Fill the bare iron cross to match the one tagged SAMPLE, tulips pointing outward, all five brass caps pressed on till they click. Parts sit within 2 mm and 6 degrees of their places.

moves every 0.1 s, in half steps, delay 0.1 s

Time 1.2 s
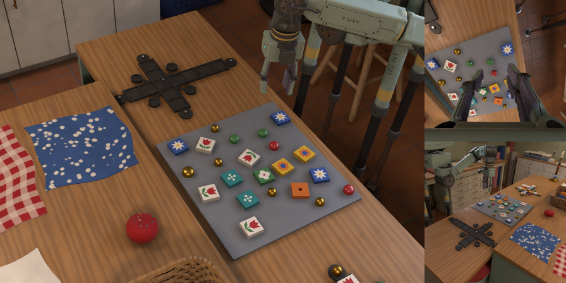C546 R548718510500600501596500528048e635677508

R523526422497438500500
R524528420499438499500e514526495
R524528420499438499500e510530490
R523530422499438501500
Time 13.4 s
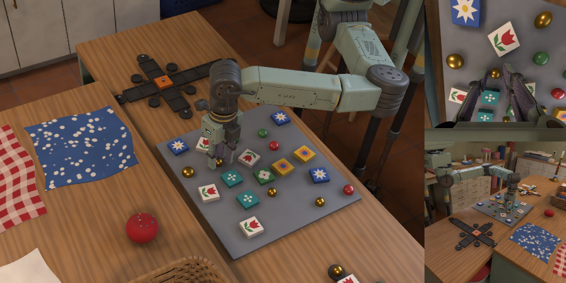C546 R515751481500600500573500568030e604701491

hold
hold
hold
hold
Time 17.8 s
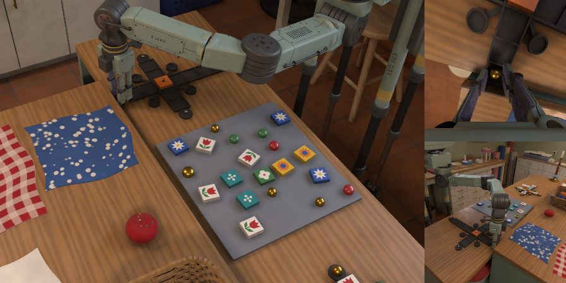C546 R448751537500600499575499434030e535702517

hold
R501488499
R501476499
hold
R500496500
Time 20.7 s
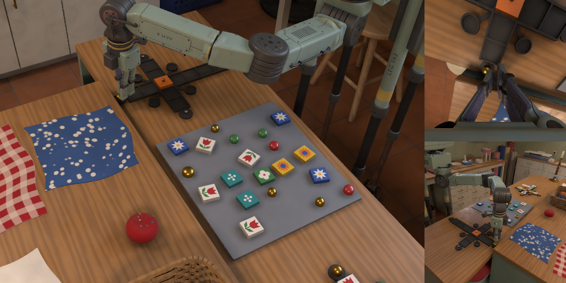C546 R454745533500600499578500438012e541699512

R584494441501482499500
R586494440501482499500e585506451
R584498438501484499500
R586502437501482499500
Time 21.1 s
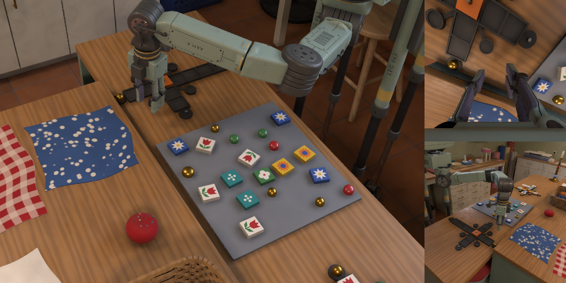C546 R472742520499600499585500448047e559698501

R587502438501482499500e593486471
R586502440500482497500e591470481
R580502442499484499500
R573504446500484500500
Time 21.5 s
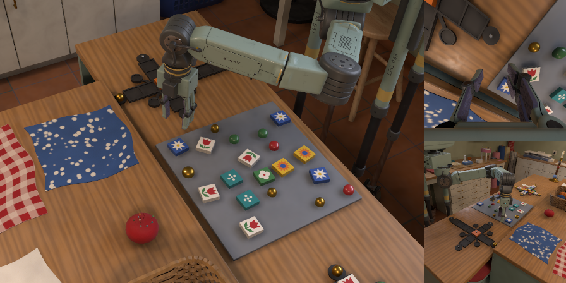C546 R490743507500600500592500460049e579696494

R567508452501486499500
R552510462501490499500
R533514477500494500500
R520518487500496500500
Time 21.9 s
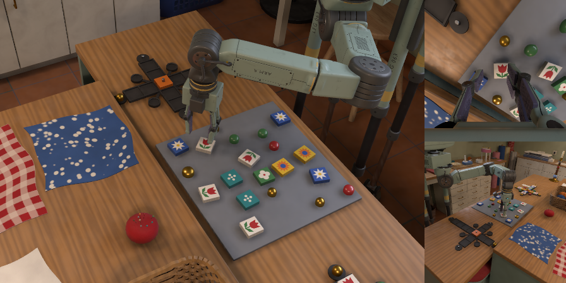C546 R504744497500600500595500469049e594696492

R506512495
hold
hold
R500500500
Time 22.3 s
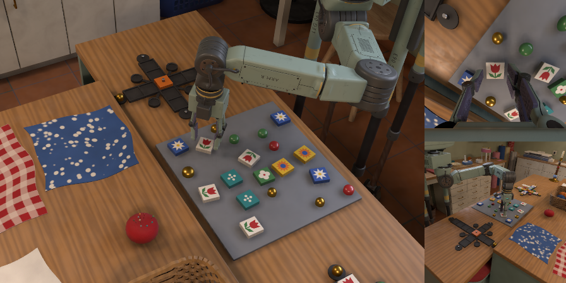C546 R507747495499600500596501471049e597698492

R500502500
R500510500
R500518500
R500520500
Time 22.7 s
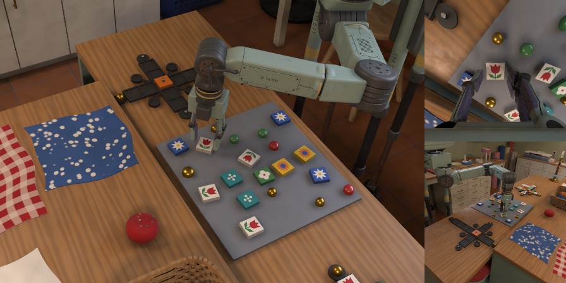C546 R507748495500600500596500471048e597698492

R500516500
R500508500
R500504500
R500502500499500499460
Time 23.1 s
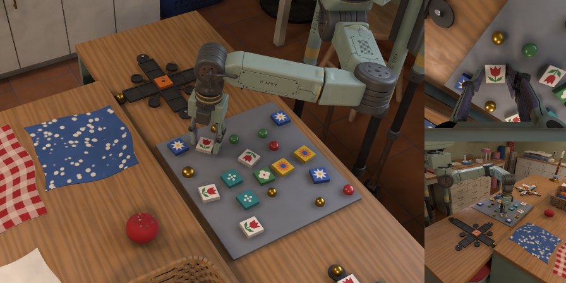C546 R507751495500600500596500471049e597700491

R500500500499500499460
R500498500500500500460
R500500500500498500460
R500500500500498500490
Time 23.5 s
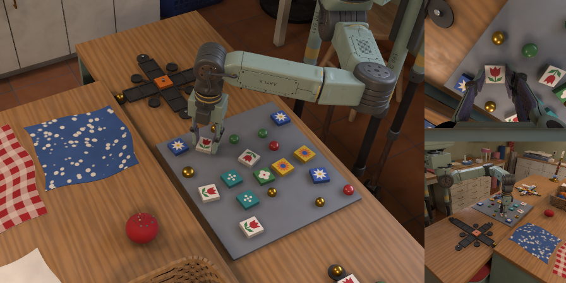C546 R507751495500600500596500471040e597699492

R500500500500500500490
R500500500500502500490
hold
hold
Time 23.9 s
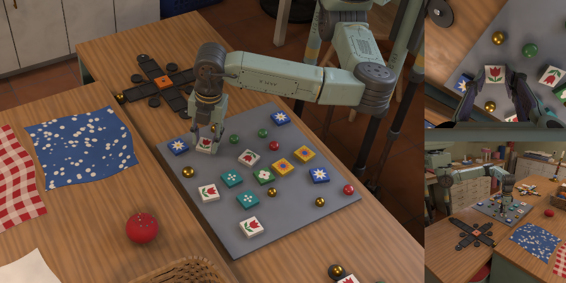C546 R507751495500600500596500471039e597699492

hold
R500480500
R501462507
R504458537500508500500
R507466570500518500500
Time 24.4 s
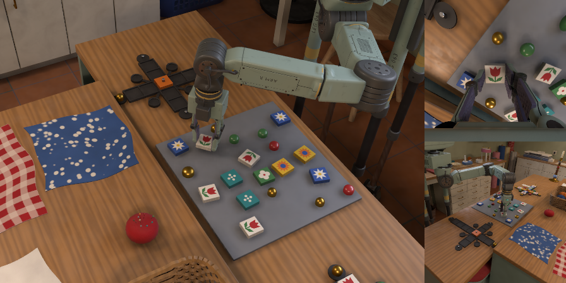C546 R507747495500600500596500471039e596697492

R509476592500524500500
R510486599501526499500
R512494604501528499500
R510496602503526500500
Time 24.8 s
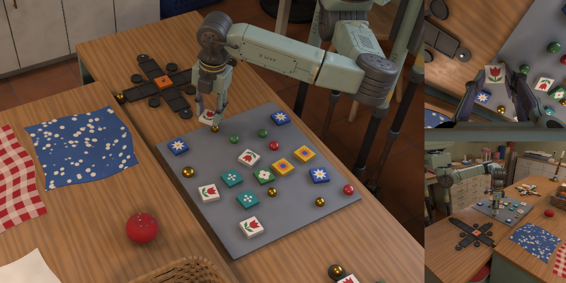C546 R509741516500600499589500454039e595694493

R509498604503526500500
R510500605501528499500
R510502602501528499500
R510502602501526499500
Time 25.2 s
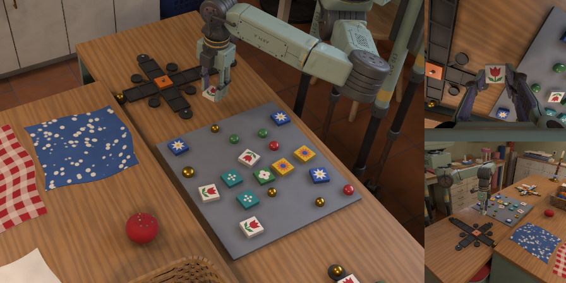C546 R511741536500600499579500439039e590693493

R510502605501526499500
R510504602501526501500
R509508598501526501500
R509512590501524499500
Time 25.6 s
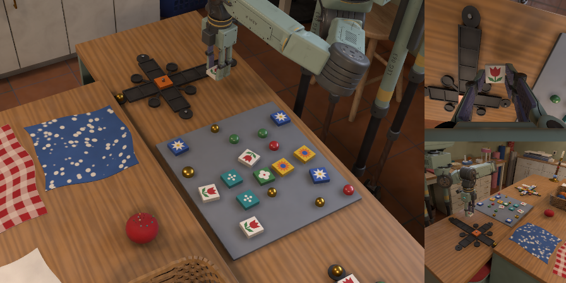C546 R513742558500600499565499424039e578690496

R507516575501520499500
R506520560503514500500
R504522537503510500500
R502522517
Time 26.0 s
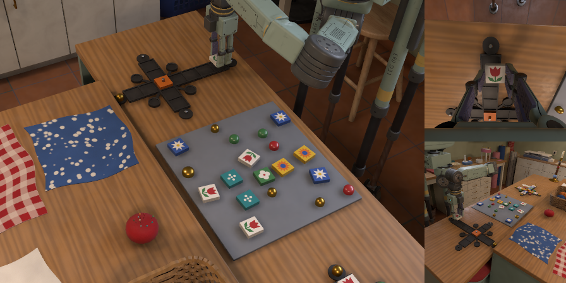C546 R515746576500600500552500415039e564690501

R500514506
hold
hold
R499506499499500501500
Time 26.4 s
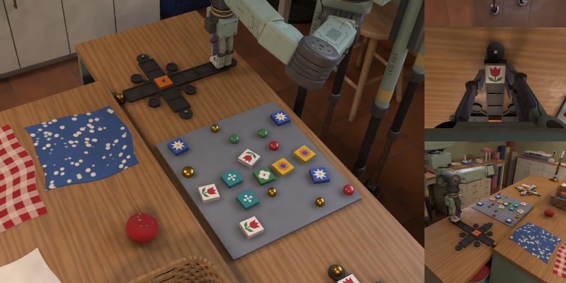C546 R515748577500600500552500414039e563691501

R499514499497500503500
R499516499
R499512499
R500508500
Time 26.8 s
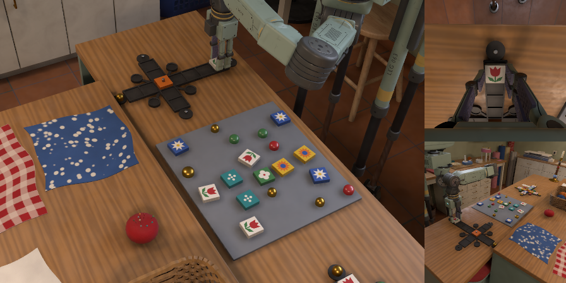C546 R515751577499600499551500414039e563691501

R500508500500500500510
R500504500500500500509
hold
hold
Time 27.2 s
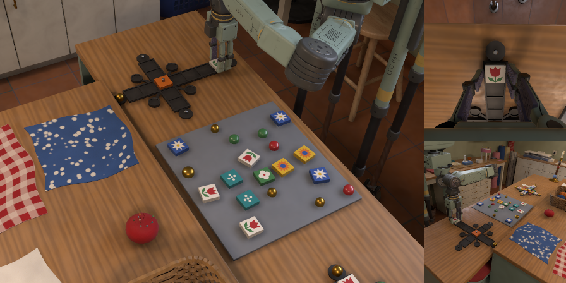C546 R515752577499600499551500414048e563692501

hold
hold
R502480493
R504464480500498500500
R510462449500494500500
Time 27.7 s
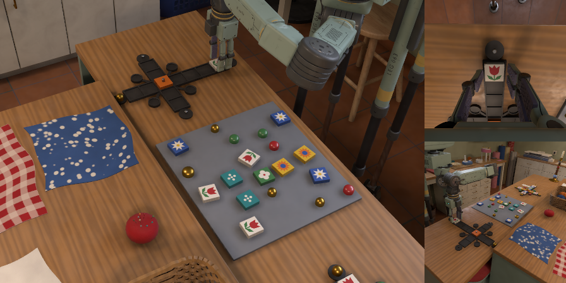C546 R515749576499600499552500414048e564691500

R517472419501490499500
R522482398501488499500
R524490393499486499500
R521494393499486499500
